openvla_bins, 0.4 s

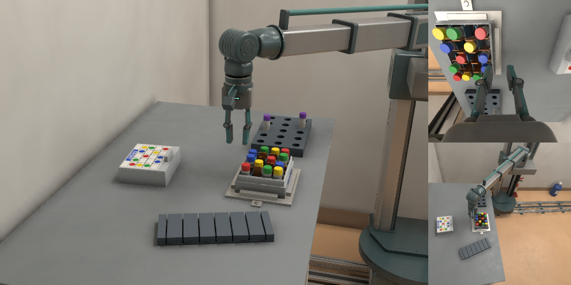R 58 -14 1281, 1 91 41, -97 -9 22, 27. Base. Camera 635, 0 -91 -41

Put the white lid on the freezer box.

42 126 141 128 121 126 72 128 128 128
